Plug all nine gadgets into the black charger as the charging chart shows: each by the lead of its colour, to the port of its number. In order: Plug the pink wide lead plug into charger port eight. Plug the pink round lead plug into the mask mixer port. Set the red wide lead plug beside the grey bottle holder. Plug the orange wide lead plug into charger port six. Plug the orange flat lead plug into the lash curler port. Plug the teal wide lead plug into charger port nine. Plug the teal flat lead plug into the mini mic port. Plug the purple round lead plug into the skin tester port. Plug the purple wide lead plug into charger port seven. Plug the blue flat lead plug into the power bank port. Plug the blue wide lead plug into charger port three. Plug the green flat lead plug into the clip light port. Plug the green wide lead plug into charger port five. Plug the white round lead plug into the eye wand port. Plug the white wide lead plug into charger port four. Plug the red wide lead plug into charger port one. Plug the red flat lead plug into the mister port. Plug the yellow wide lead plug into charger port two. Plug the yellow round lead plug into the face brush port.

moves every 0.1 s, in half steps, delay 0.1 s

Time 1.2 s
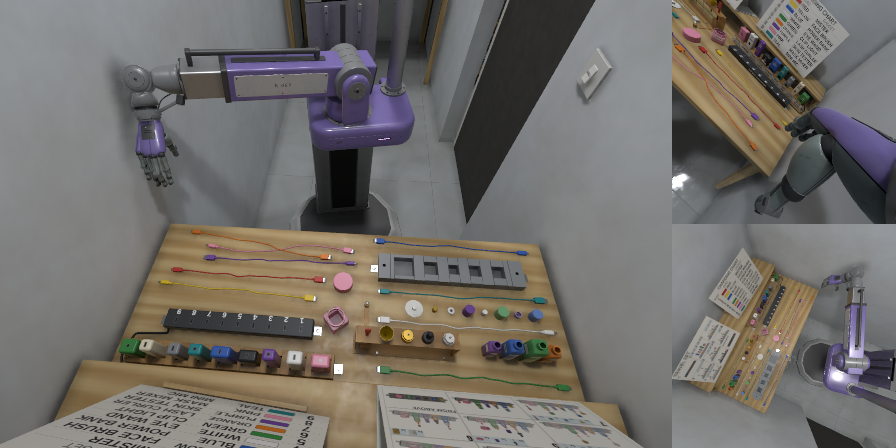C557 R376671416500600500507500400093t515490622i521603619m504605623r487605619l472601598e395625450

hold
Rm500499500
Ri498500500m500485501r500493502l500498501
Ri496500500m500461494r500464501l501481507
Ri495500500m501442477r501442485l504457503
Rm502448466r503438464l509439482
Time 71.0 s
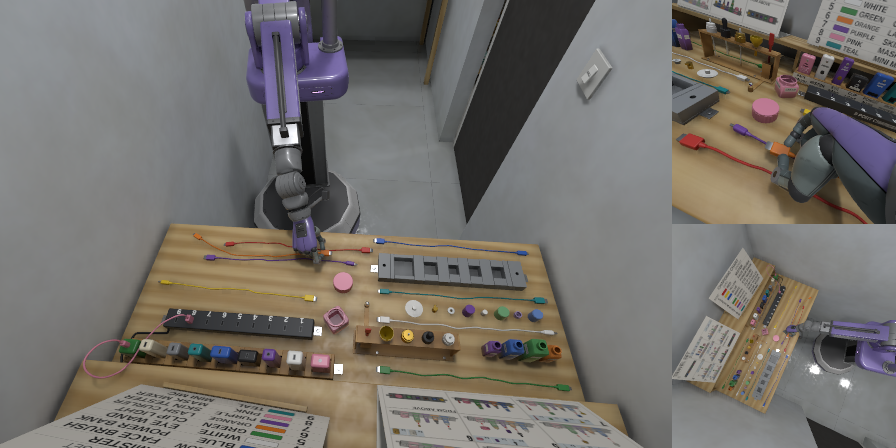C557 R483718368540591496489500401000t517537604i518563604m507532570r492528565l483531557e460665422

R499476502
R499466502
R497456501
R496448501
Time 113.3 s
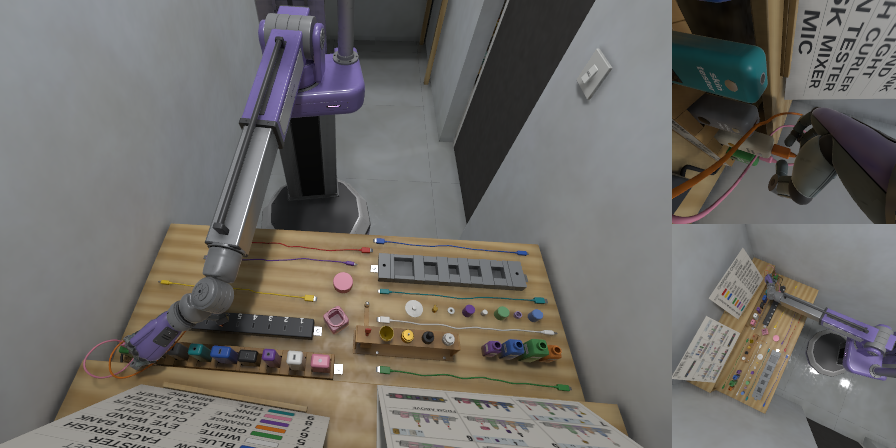C557 R380691300417551524470495405005t516529605i518566605m507532573r492529567l483531559e432658340

Rt501501499i500499500m499503509r499501506l500500506
R501496503m500501503r500501503l500500505
R506488500m500501503r500501503
R513478498m500501503r500501502
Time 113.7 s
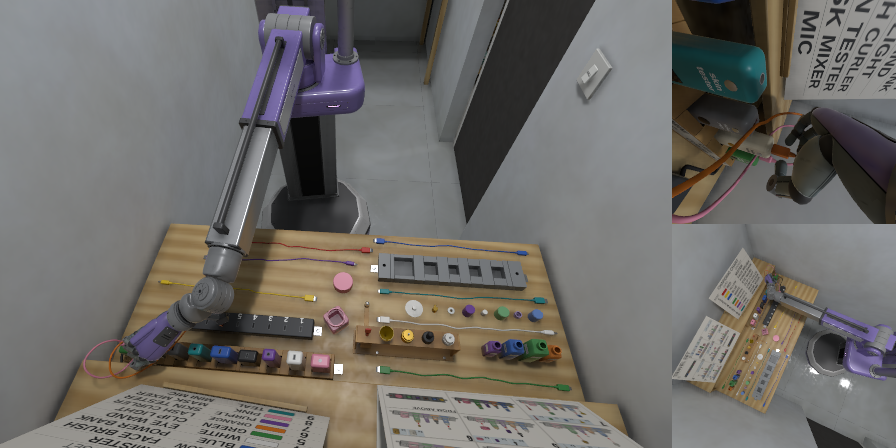C557 R380690300417551524470495405008t517528604i518568605m506535583r492531576l482531568e433658340

R523464495l500501502
R527456494
R520468496
R506486500l500501501
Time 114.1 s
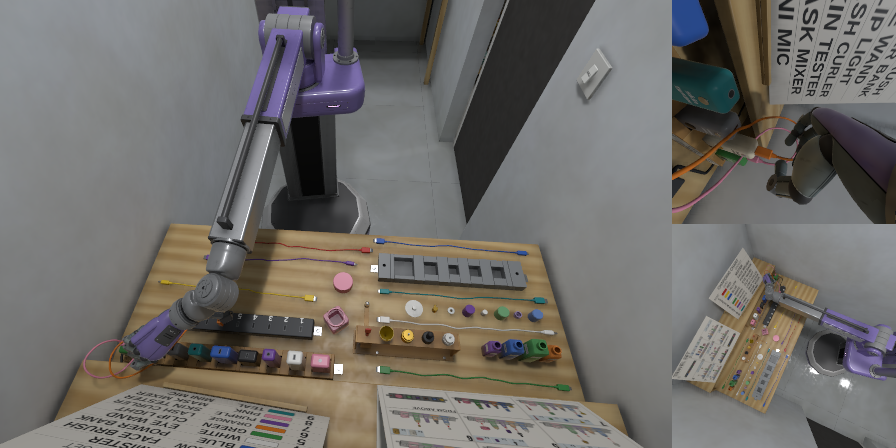C557 R385683299417551524470495405009t517528604i518568605m506536586r492532578l482532570e436652339

hold
hold
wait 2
R519496519t500498500i500501500
R542490537498500499500
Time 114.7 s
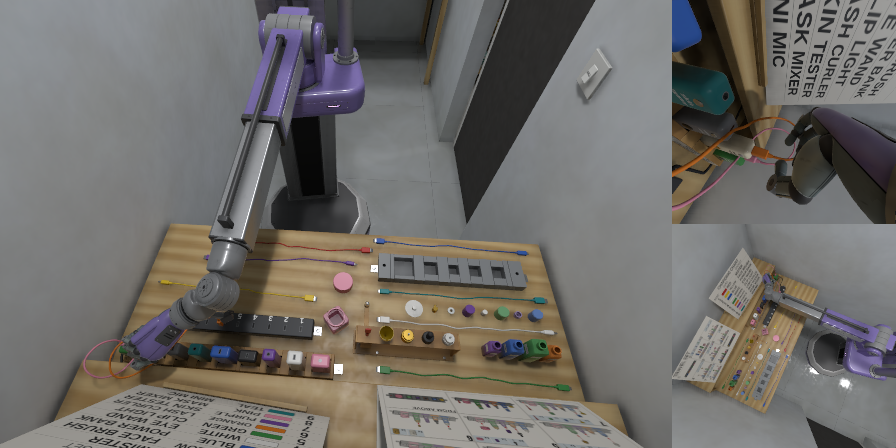C557 R385683299417551524470495405009t517528604i518568605m506536586r492532578l482532570e437651338

R571486553497500497500
R594486561499500491500
R604486560496500486500
R611486554496500482500
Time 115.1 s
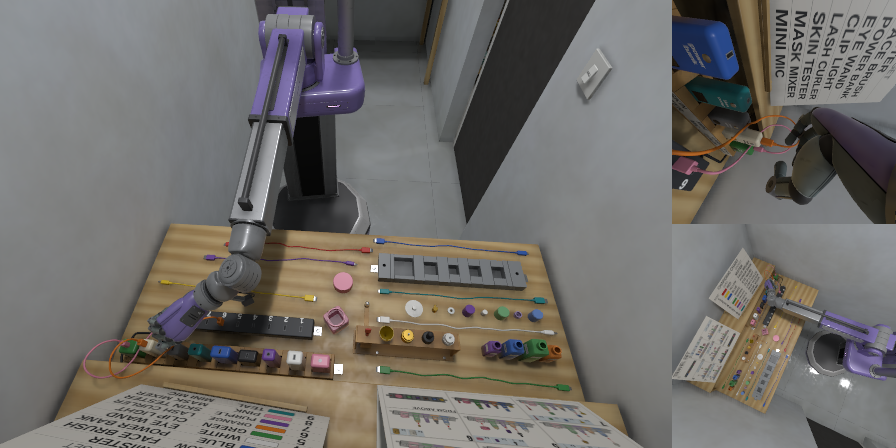C557 R399681309419553523470495405011t517526604i518569605m506536586r492532578l482532570e449648349

R613488548496502475500
R614490544494502473500
R615492540493500470500
R614492536492500468500
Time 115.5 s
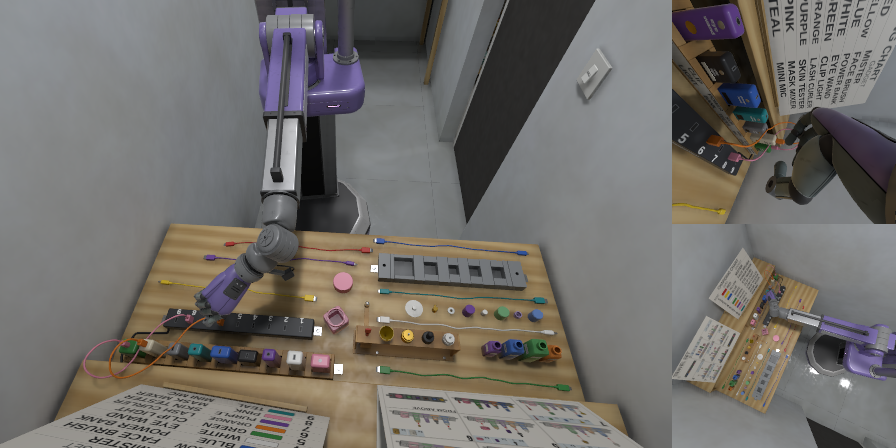C557 R420679318427565521469496405011t517526604i518569605m506536586r492532578l482532570e465641362

R616492532490500465500
R614494530490502465500
R615494528491502463500
R618496527491500463500
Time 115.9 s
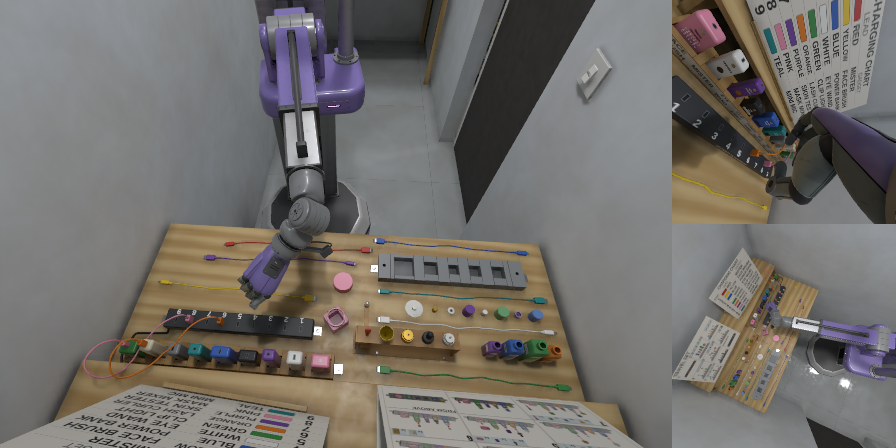C557 R449678326446583515469496405011t517526604i518569605m506536586r492532578l482532570e479634371

R618498525491500463500
R618498520492500461500
R616500518490498461500
R616502518490498461500
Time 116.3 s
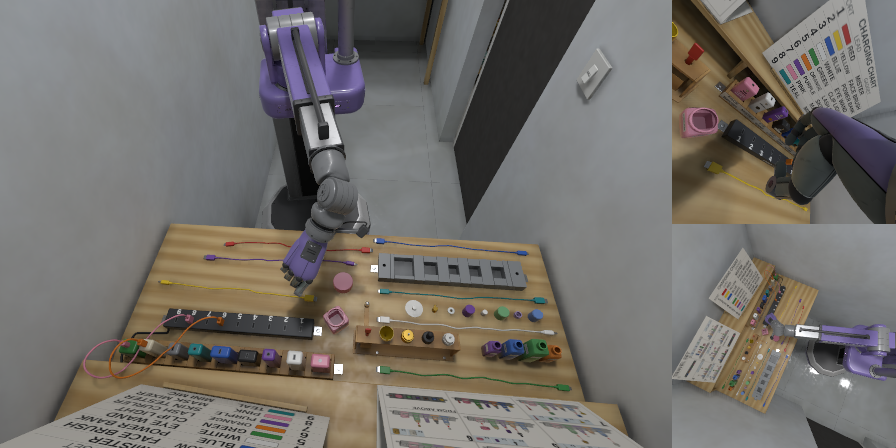C557 R475679332469595509468499405011t517526604i518569605m506536586r492532578l482532570e491629379

R616502518490500461500
R618502514489500463500
R620504513491500463500
R618506512492500466500
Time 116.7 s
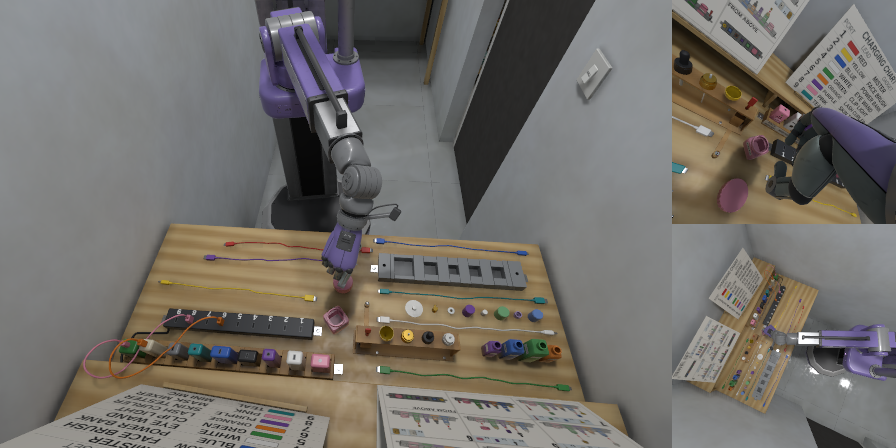C557 R501680335495600501468500405011t517526604i518569605m506536586r492532578l482532570e501628386

R619508510492500468500
R620508508492498468500
R618508506491498470500
R619510504492500472500
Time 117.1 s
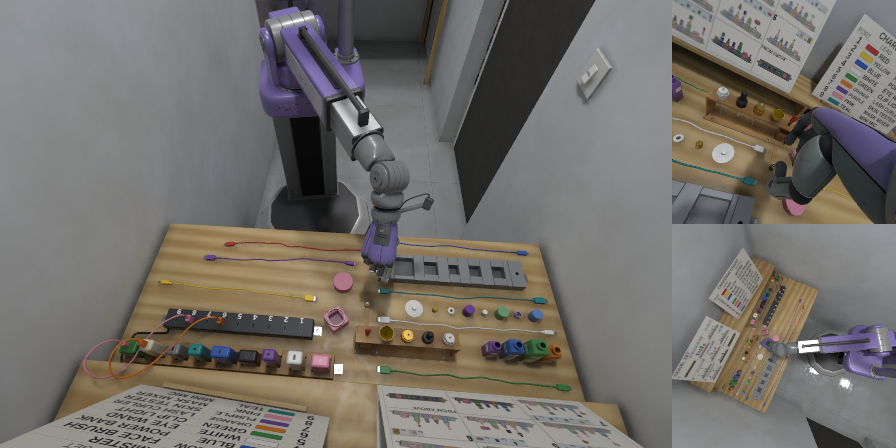C557 R528682337518598496469502405011t517526604i518569605m506536586r492532578l482532570e514631390

R620512502495500477500
R620512500496498482500
R621514496496500486500
R622516494498500493500
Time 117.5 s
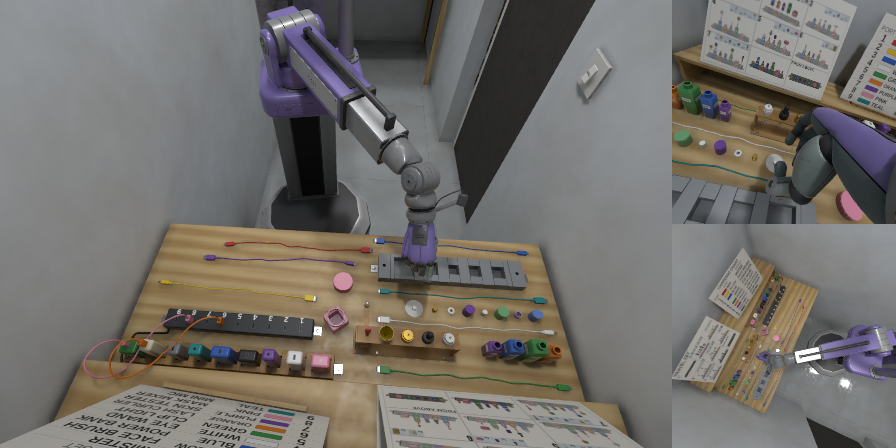C557 R554684338533594492469503405011t517526604i518569605m506536586r492532578l482532570e530635391

R620522487
R607526483
R574528480
R540524480
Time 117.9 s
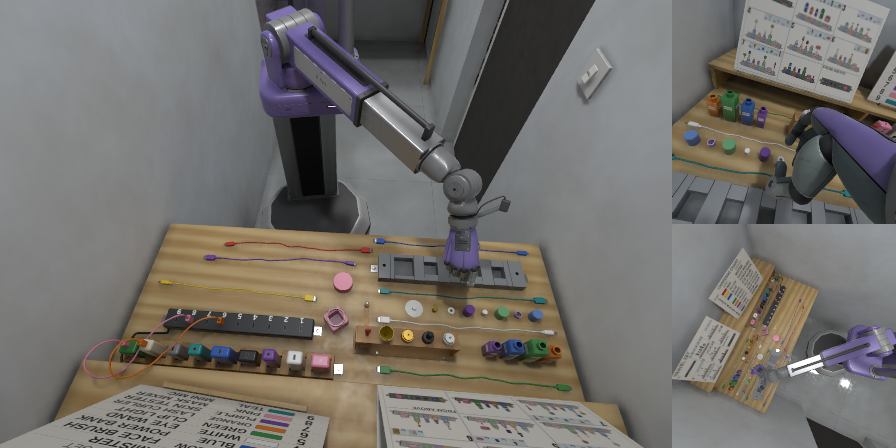C557 R577689336535593491469503405011t517526604i518569605m506536586r492532578l482532570e552640387

R517512487
hold
hold
hold
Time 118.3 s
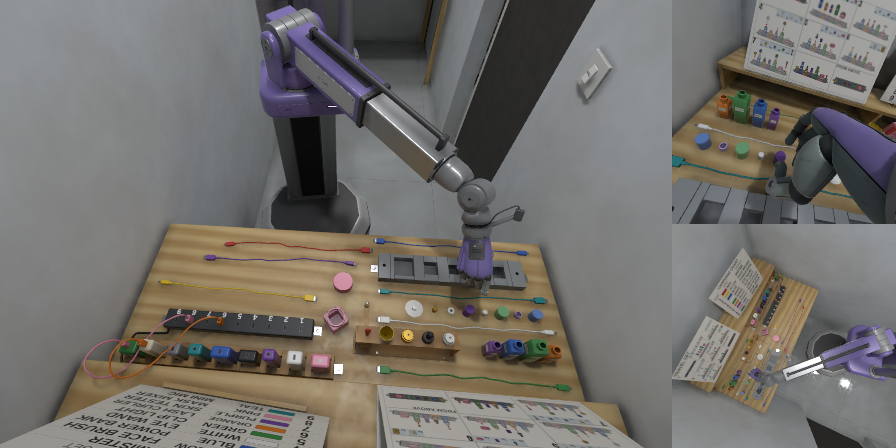C557 R586693332536593491469503405011t517526604i518569605m506536586r492532578l482532570e557644384

hold
hold
hold
R496498501
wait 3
B501504500
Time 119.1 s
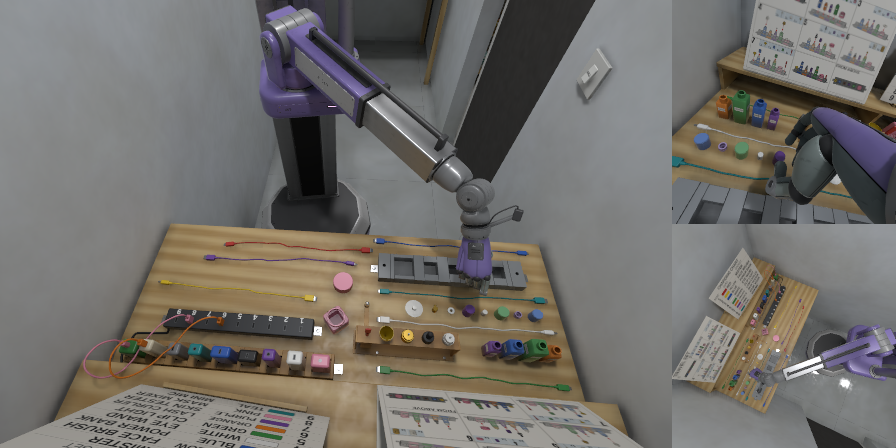C557 R585693332536593491469503405011t517526604i518569605m506536586r492532578l482532570e557644384

B503516500
R502498501 B505531500
B507543500
B509548500
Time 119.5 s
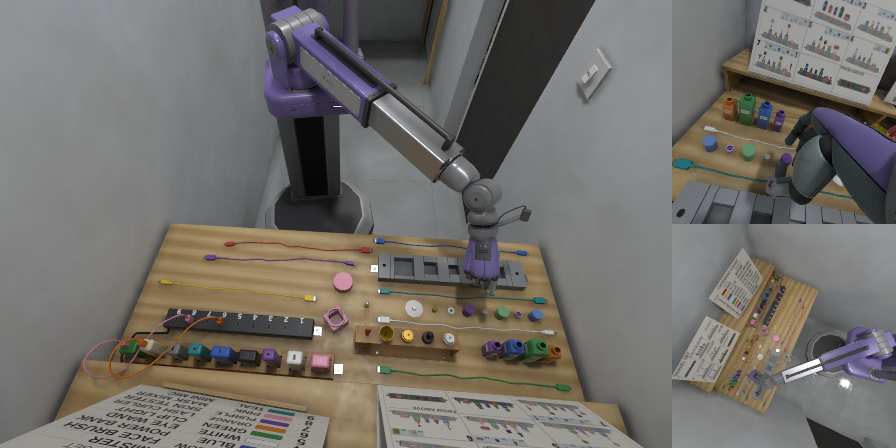C557 R592693332536593491470503405011t517526604i518569605m506536586r492532578l482532570e564644383

B509546500
B507539500
B504525500
hold
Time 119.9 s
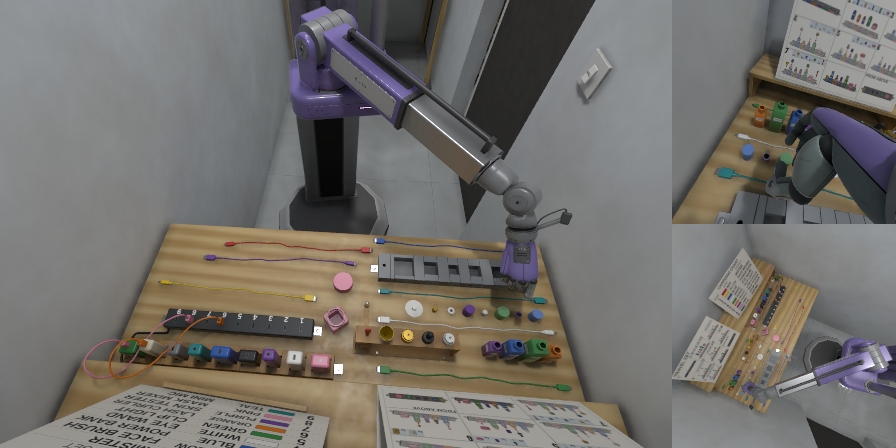C557 R611693330536593491469503405011t517526604i518569605m506536586r492532578l482532570e583643381

hold
hold
hold
hold
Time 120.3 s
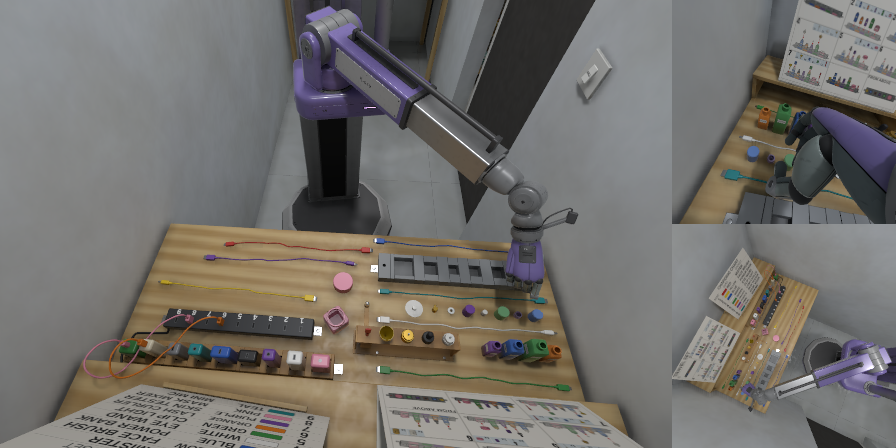C557 R614693329536593491469503405011t517526604i518569605m506536586r492532578l482532570e585643381

hold
hold
Ri500501501
Rt501497504i499506507
Rt502486513i497518513
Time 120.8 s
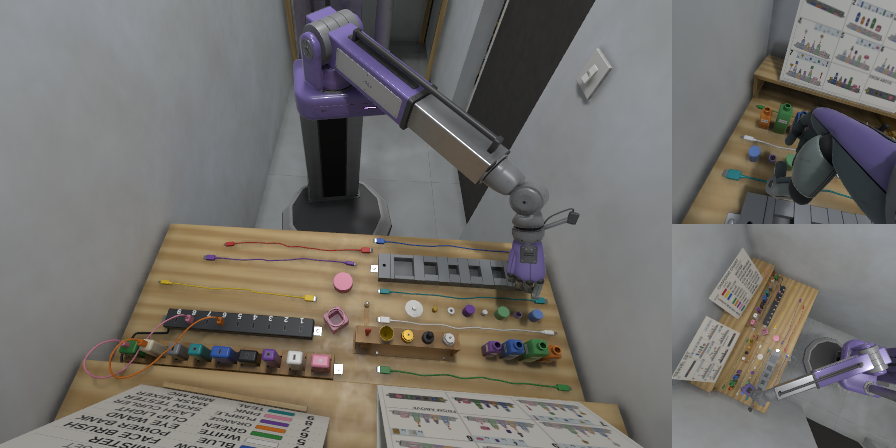C557 R614693329536593491469503405011t517526604i518569605m506536586r492532578l482532570e586643381

Rt501475517i498528513
Rt497471513i499525507
Rt497477506i501518500
hold
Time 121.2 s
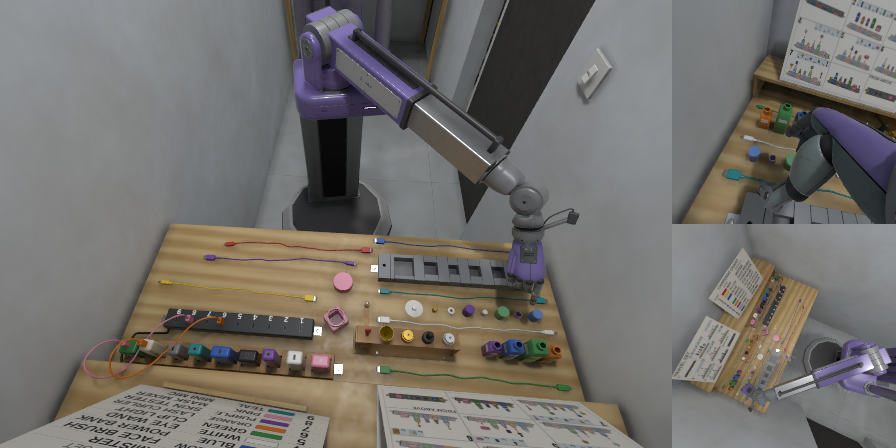C557 R614693329536593491469503405047t518504621i515595620m506536586r492532578l482532570e586644381

Rt499494500i500504499
hold
R499498502t499503500i500498501
R506498502t500507500i500494502
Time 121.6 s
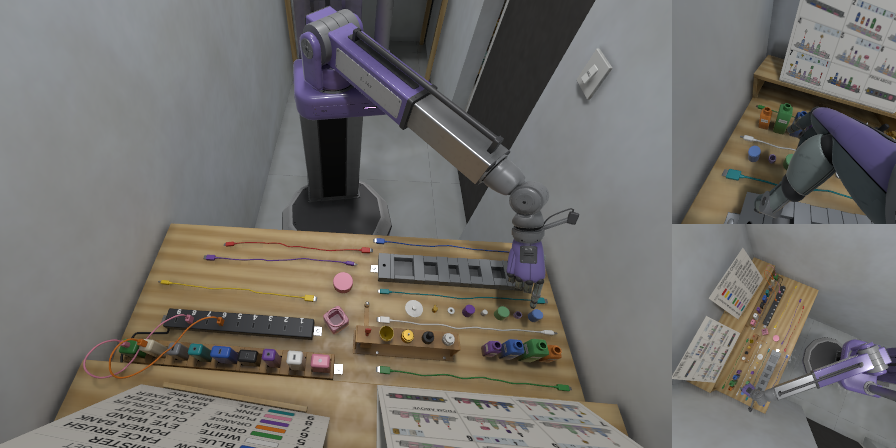C557 R614693329536593491469503405064t516491622i516604618m506536586r492532578l482532570e586643381

R515500501t500510500i500492503
R521504501t500510500i500490503
R523508501t499511500i499490502
R525510502t499511500i499489502
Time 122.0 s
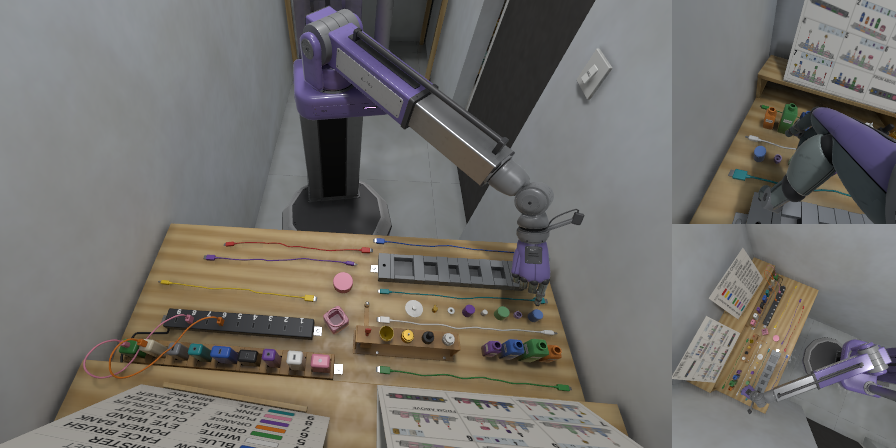C557 R618694329536593491469503405048t516502622i516594621m506536586r492532578l482532570e589644381

R525512502t500510500i500489502
R523514501t500507500i500490501
R521516501t500506499i500490500
R519518500t500504500i500490500
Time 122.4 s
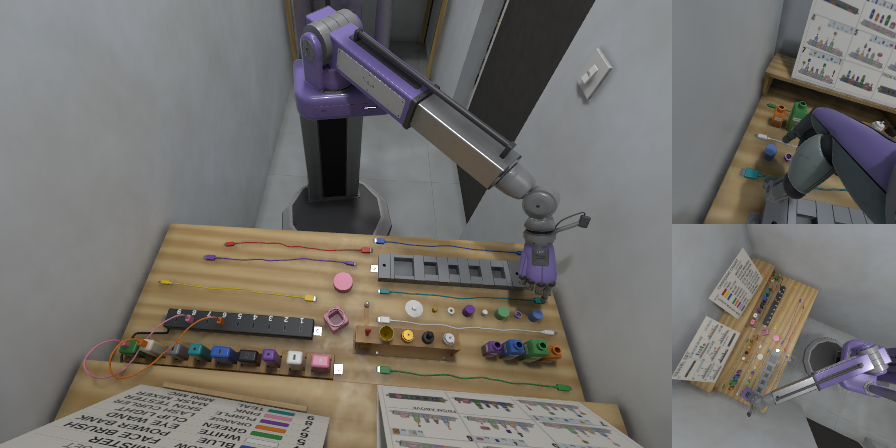C557 R624698329536593491469503405031t515513622i515581623m506536586r492532578l482532570e594647380

R516518501t500504500i500491500
R516520503t500506500i500495500
R514522503t500508500i500495500
R512524502t500508500
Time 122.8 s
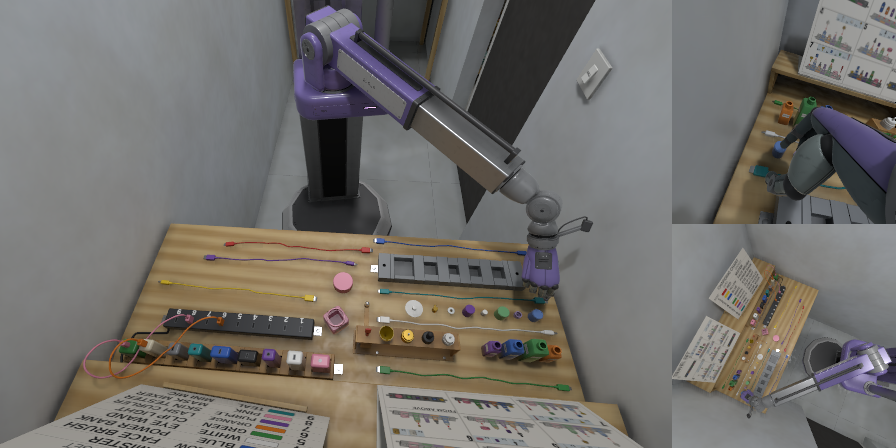C557 R628702330536593491470503405020t515519622i515571623m506536586r492532578l482532570e598651380

R510524501t500499500i500495500
R508524501t501510497i502486497m500499498r500499497l501500499
R506526502t500503500i500501500m500500501r500499500l500500501
R502526501i499504500m500500501
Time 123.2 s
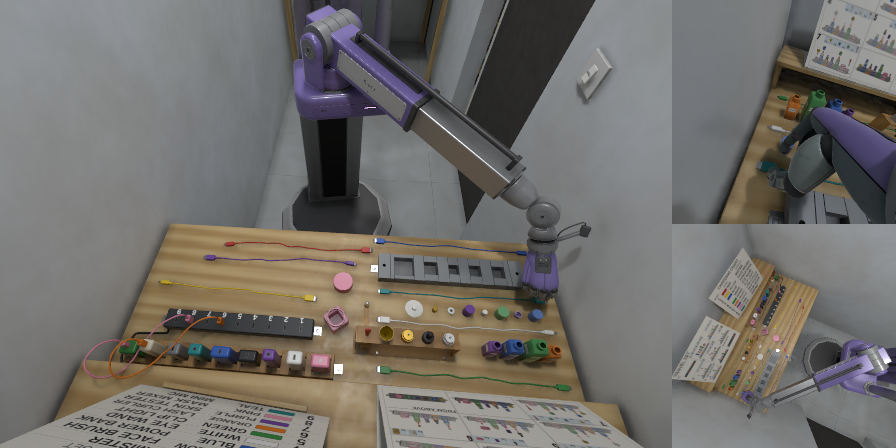C557 R630708330536593491470503405007t515526621i516561622m506536586r492531577l482532569e600656380

R500522500r500500501
R500516500
R499510502
R497504501
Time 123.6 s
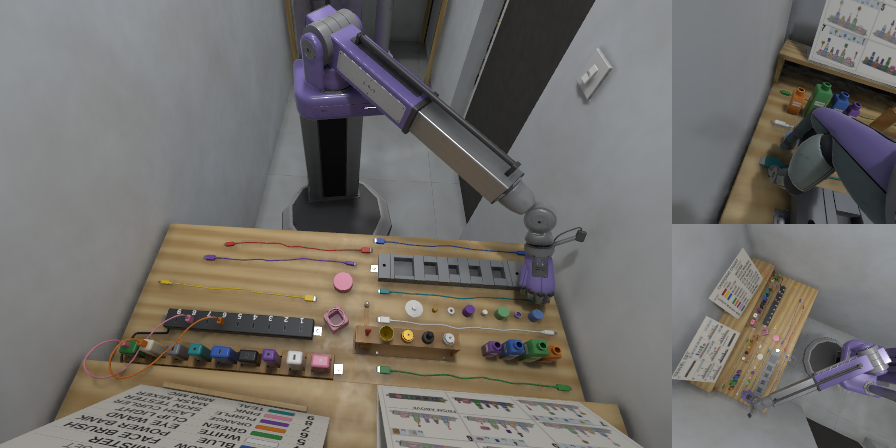C557 R631713329536593491469503405010t515526622i515568623m506536587r492531578l481532571e601661380

hold
hold
R496508499503500499500
R495518496
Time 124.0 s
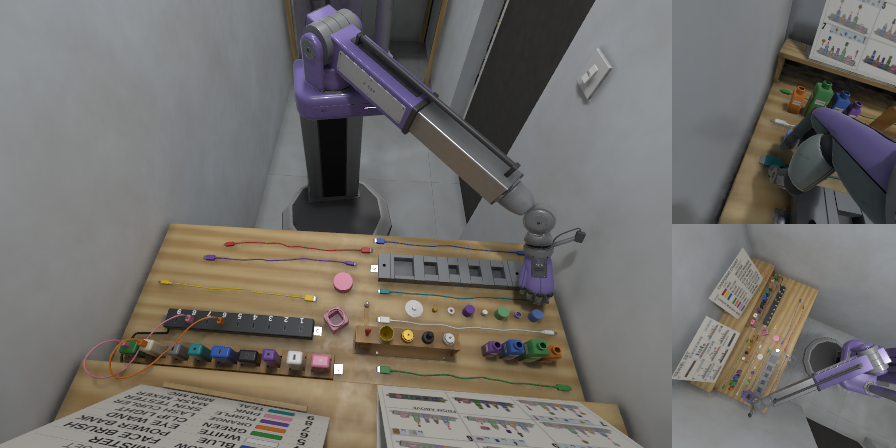C557 R631714329536593491469503405011t515526622i515568623m506536587r492531578l481532571e601662380

R496522499
R497518501
R499514502
R497510501
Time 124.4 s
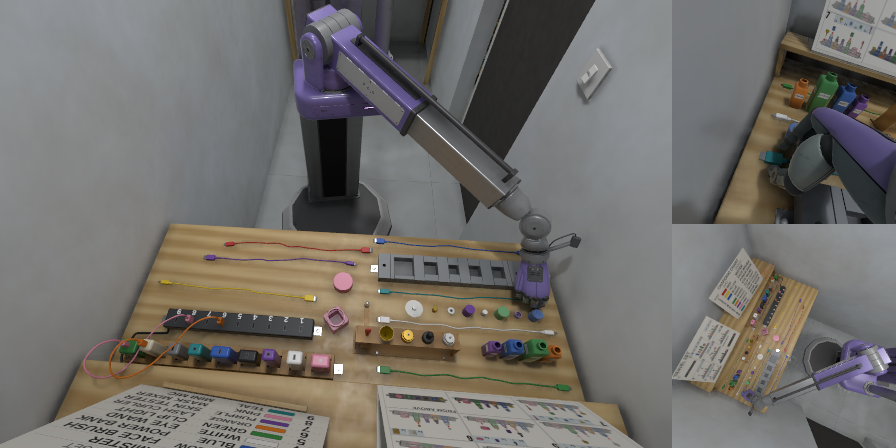C557 R630719329536593492470504405011t515526622i515568623m506536587r492531578l481532571e601666379

R497506501
R497502501
Rt500505499m500500499r500500499l501500500
Rt500510497i501495499m500499497r500499497l501500498
Rt501514496i502490498m500498496r500499496l502499496
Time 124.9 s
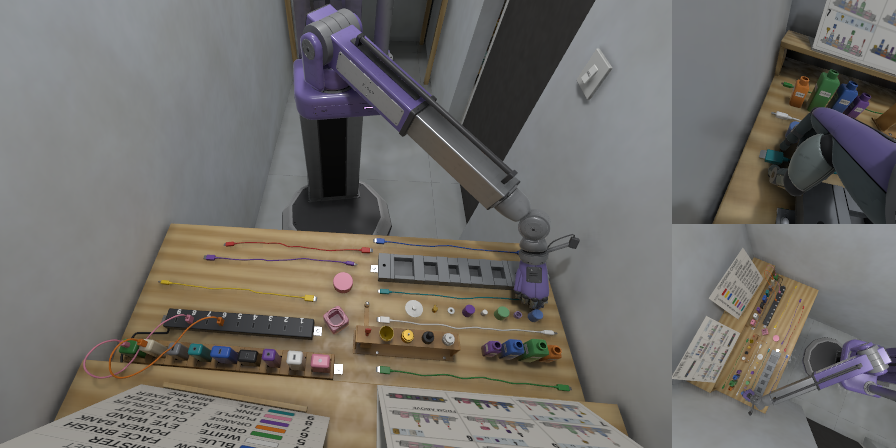C557 R630720329536593492470504405010t516526622i515568623m506536587r492531578l482532571e601667378

Rm500498496r500499496
Rm500498496r500499496l502499496
Rt500504499m500498496r500499496l502499496
Rm500499496r500499496
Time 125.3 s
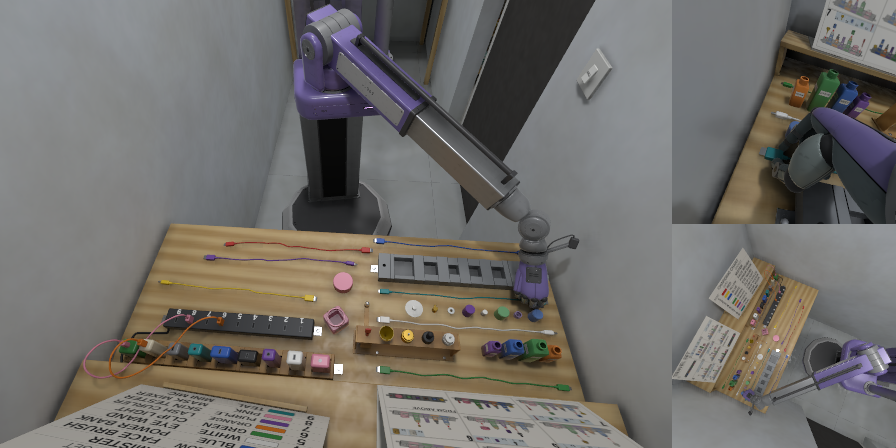C557 R630720329536593492470504405000t516536620i516564622m506534583r492530575l483531567e601667378

Rt500505498m500499496r500499496l501499496
Rm500499496r500499496
Rm500499496r500499496l500500497
Rm500499496r500499496
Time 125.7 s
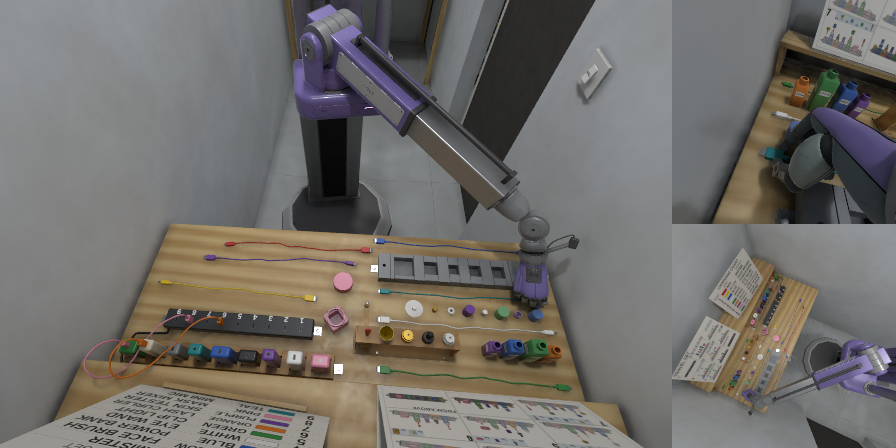C557 R630720329536593492469504405000t516536620i516564622m507532577r492529570l484530561e601667378

R499498502t501507498i501491499m500499496r500499496l500501498
R499488502t501511496i501487497m500500496r500500496
R499476502t501512496i501486497l500501499
R497462501500498500500t501509498i501490498m500501498l500501499
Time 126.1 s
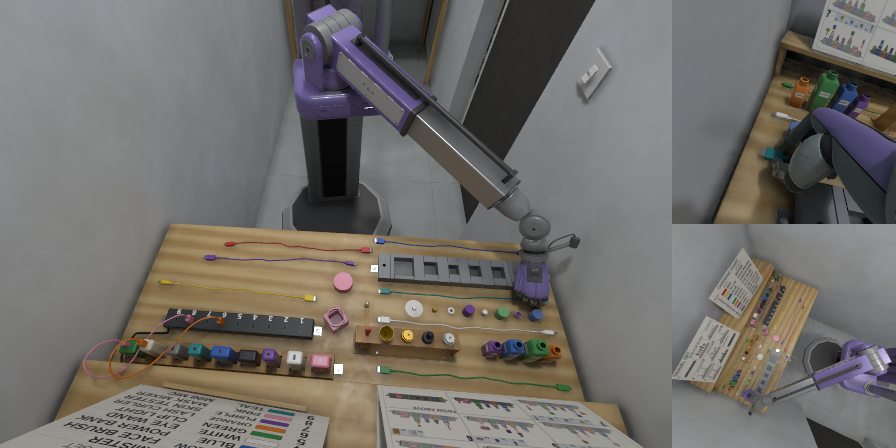C557 R630719329536593492469504405000t516536620i516564622m507532573r492528567l483530558e601666379

R497450501t500504499i500496499m500501498r500500497
R496442501
R489438503r500501498l501500500
R472426503500498500500t500506498i501494499
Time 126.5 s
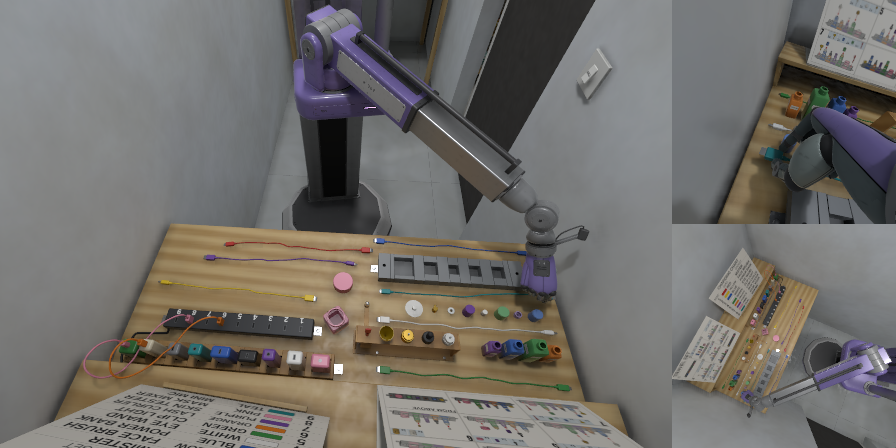C557 R630710329536593493470504405000t516535621i516564622m507533570r492528564l483531557e600658379

R454418504498496499500
R437410506499494497500
R422408508499492497500t501507498i501493498r499500499
R415408510498492499500
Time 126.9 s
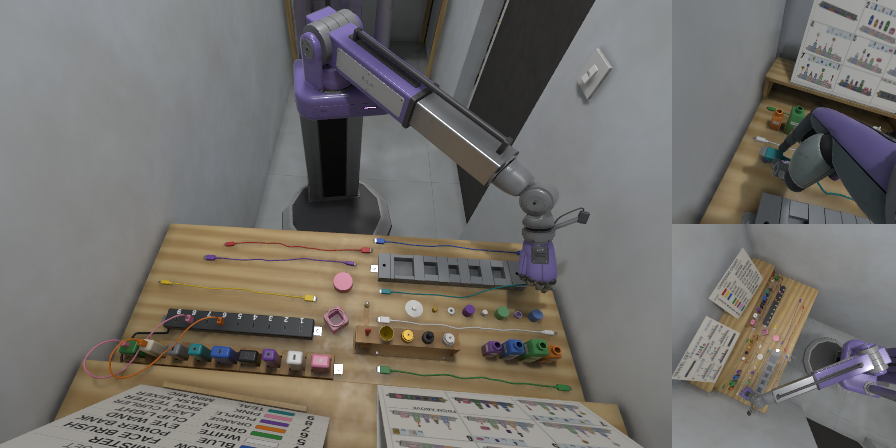C557 R619691330537593493474503404000t516536621i516564622m507533570r493529564l483531557e591644380

R413408509498492499500t501509497i501491498
R413408509498492499500t501511496i502489498
R413406509500492500500t501513495i502487497
R413404507500490500500t501514494i502485496
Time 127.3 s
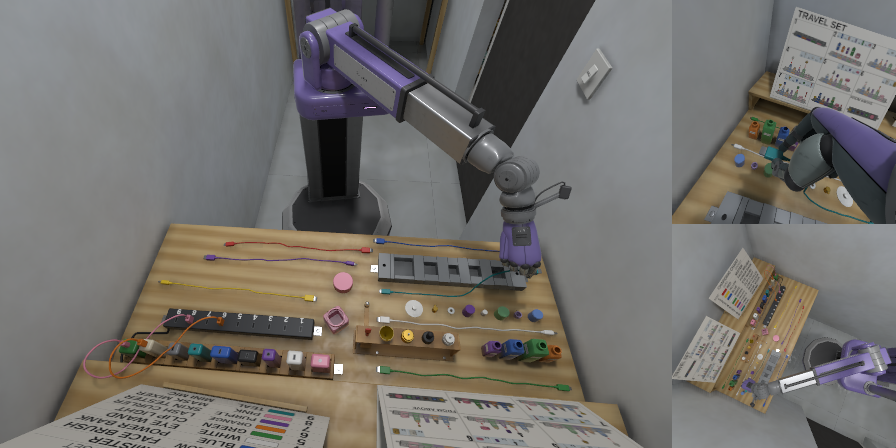C557 R601671331538592494480502402000t516536621i516563622m507533570r492529564l483531557e572627383

R413404507498490499500t501516493i502483495
R413406509498492499500
R413410509499492497500t501516494
R409412508499492497500
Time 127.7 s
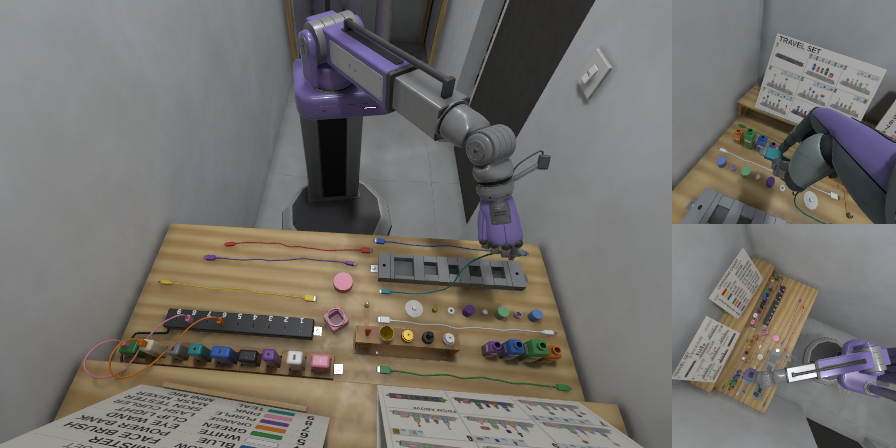C557 R582651333539592496486501401000t516536620i516563622m507533570r492529564l483531557e554611385

R406416509498492499500
R404422510
R408434510500498500500
R417448508
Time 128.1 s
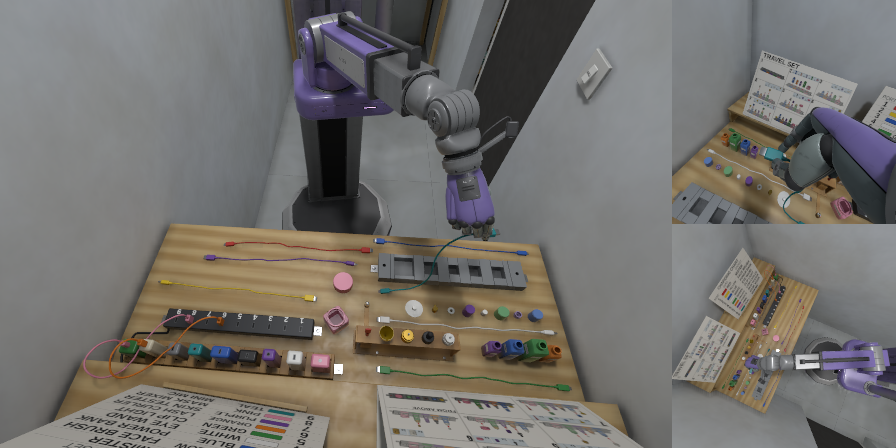C557 R562633334540592496491500400000t516539620i516559622m507533570r492529564l483531557e535596387

R428458508t501508496
R443470506
R454478504t499494504i498511503m500503517r499503514l499501514
R463484503t499496504i498509502
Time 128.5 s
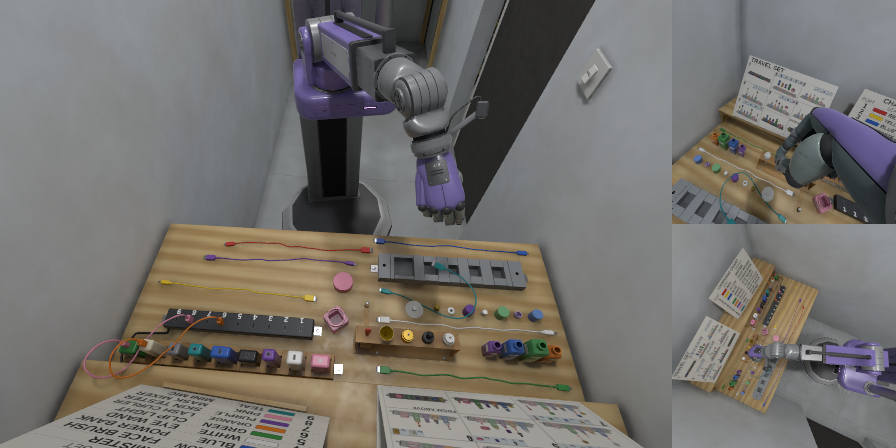C557 R548625336540592497491500400000t516544618i517555620m507533570r492529564l483531557e522589388

R467488504t500497504i499508502
R469488504t499503501i500499500r500501503
R473488504t499505500i500498500
R484492503t499505499i500496499
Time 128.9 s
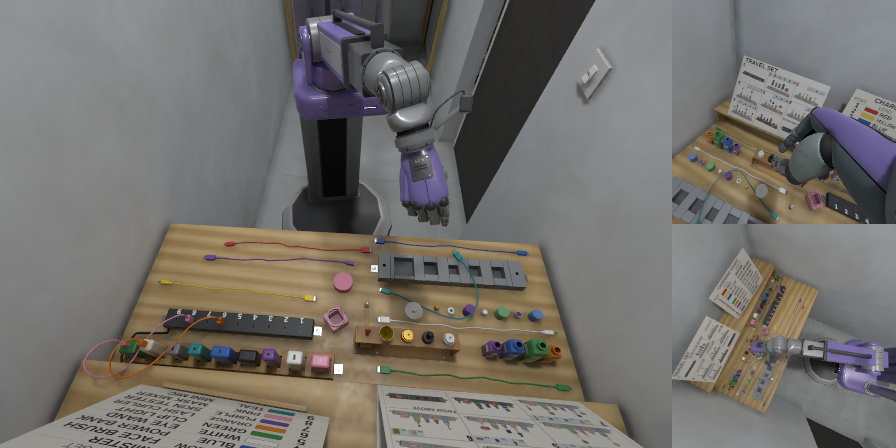C557 R542623336540592497491500400000t516539623i516562622m507536585r491532578l482532570e516587389

R493498502i501495499
hold
R499498502i500499500
Ri500498500
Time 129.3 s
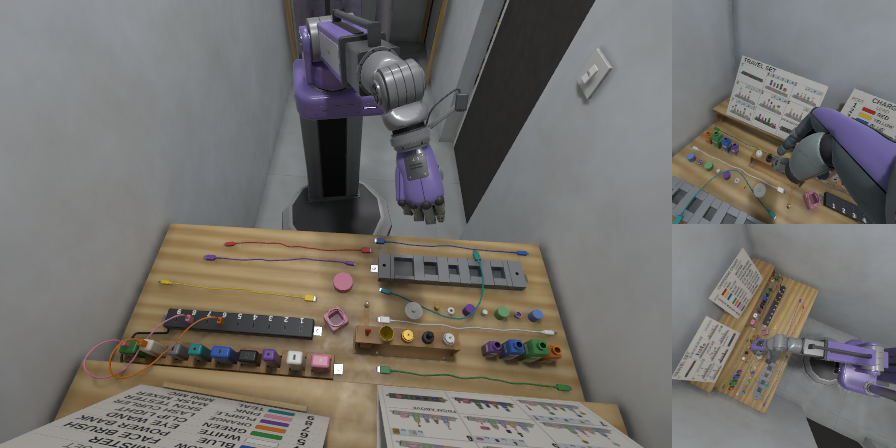C557 R540623336540592497491501400000t516540623i517557621m507536586r491532578l482532570e515586389

Rt499503499i500499500
R497498501t498494501i499509501
Rt499481503i499524502
Rt499461501i499536500
Rt500459499i500534497
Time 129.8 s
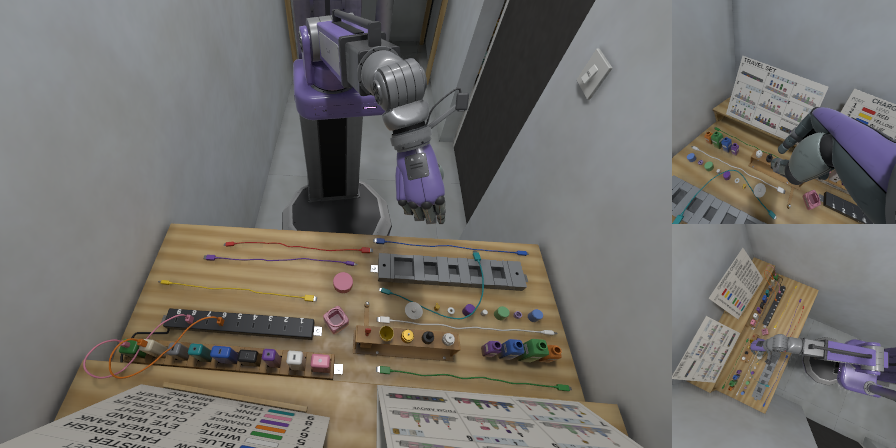C557 R541622336540592497491501400001t515534624i516566623m507536586r491532578l482532570e515586389

Rt500470497
Rt500484497i500514496
Rt500492498i500507498
hold
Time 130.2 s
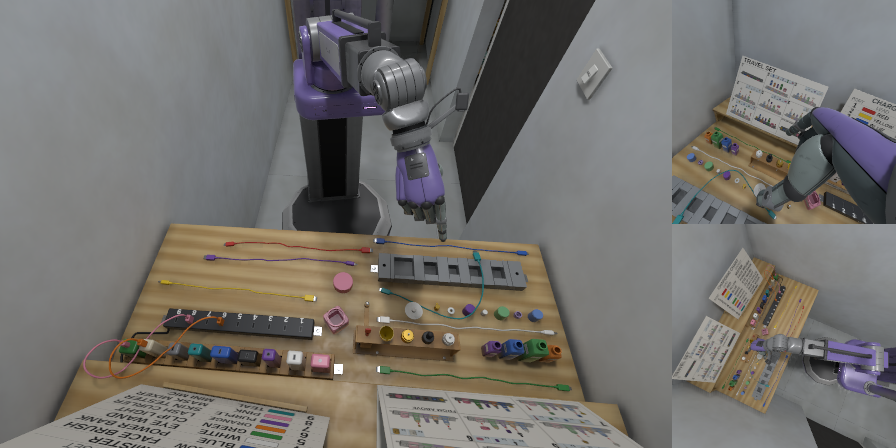C557 R541622336540592497491501400056t515496624i516598620m507536587r491532578l482532570e515586389

R503500505t500500499i500496501
R518504510t500506500i500492503
R537512516500496500500t500509500i500490503
R555526525498488499500t500511500i500493502
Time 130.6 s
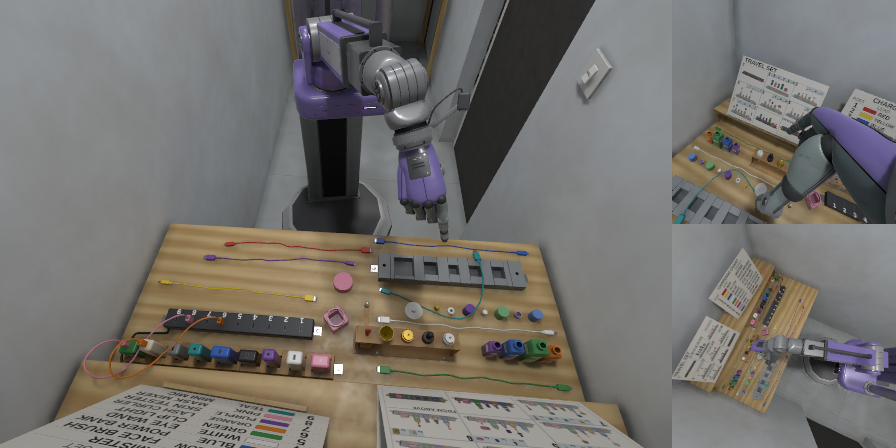C557 R542623337540592497491501400060t515493622i515599620m507536587r491532578l482532570e516586390

R565538528497478501500t500510498i500493499
R565546528497468503500t500511491i500491492
R561548527497460503500t500511487i500490487
R559552526497454503500t501509487i501490485
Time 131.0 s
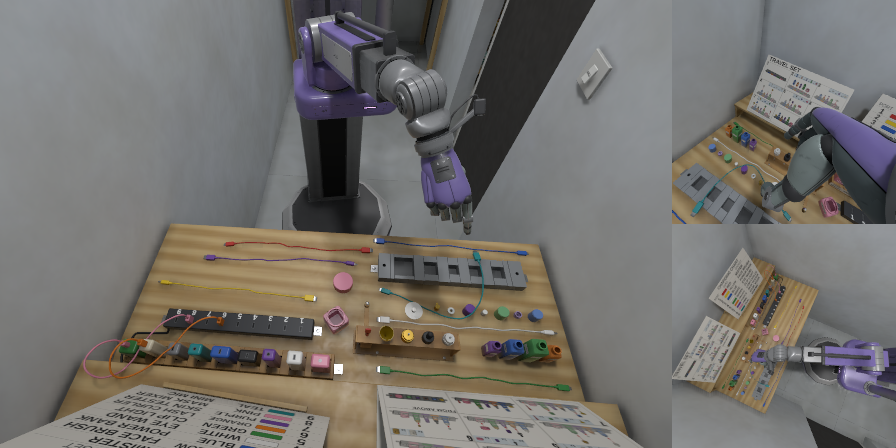C557 R556631342538592501506499400041t515506620i515588620m507536587r491532578l482532570e524593392

R559556524497450503500t501509491i501490490
R556560521497446503500t501509494i501490495
R553560520495444503500t501510496i501490498
R552562521495442503500t500502499i500498499m500500499
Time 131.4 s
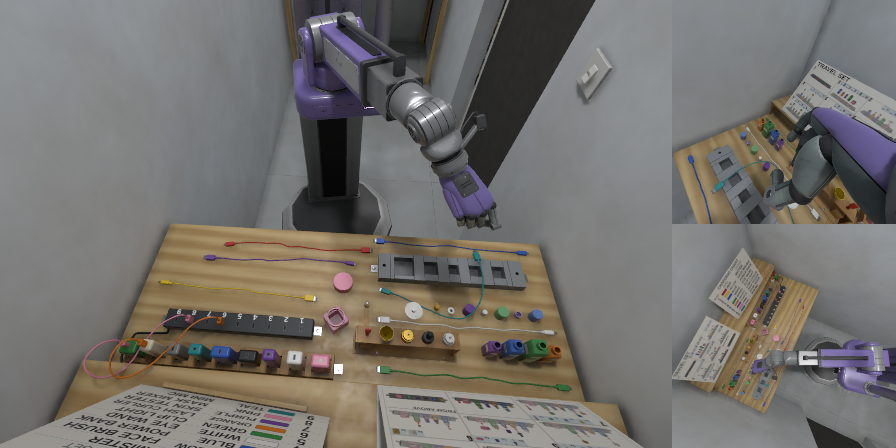C557 R569644348533594512541497409022t516518606i516575606m507536587r491532578l482532570e529603389

R550566521497440503500t500505499i501494498m500500497r500499497l501500499
R545568517497442503500t500501499i500498500m500501500r500499500l500501501
R543570516497442503500t500504499
R539572515495444503500t500501499i500499500m500500501
